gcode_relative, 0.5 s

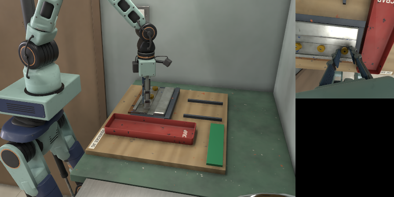R 411 101 78, 0 0 -100, 39 -92 0, 35. Base. Camera 715 -981 644, -24 86 -44, 96 26 0

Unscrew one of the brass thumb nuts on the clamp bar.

G91 G1 X0.3 Y0.3 Z-0.1 A0.1 B0.5 C-46.9 S34.6
